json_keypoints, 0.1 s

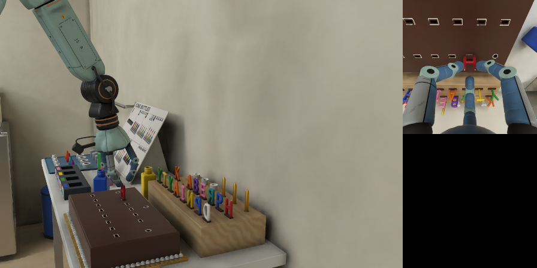R 412 91 126, 20 2 -98, 47 87 12, 26, tips 0 -21 146, 18 11 147, -19 11 147. Base. Camera 175 -924 433, 42 89 -17, 91 -42 2
{"arm": {"points": [387.4, 88.3, 243.1, 400.6, 70.4, 122.9, 422.6, 111.0, 128.2], "thumb": [0.0, -21.0, 146.4], "index": [18.4, 10.7, 146.8], "middle": [-18.7, 10.5, 146.8]}, "base": [0.0, 0.0, 0.000]}

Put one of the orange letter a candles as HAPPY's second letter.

{"arm": {"points": [405.0, 87.8, 267.3, 416.9, 69.3, 147.1, 438.9, 109.9, 152.0], "thumb": [0.0, -20.5, 146.2], "index": [18.1, 10.6, 146.0], "middle": [-18.7, 10.4, 146.3]}, "base": [0.0, -0.1, 0.000]}
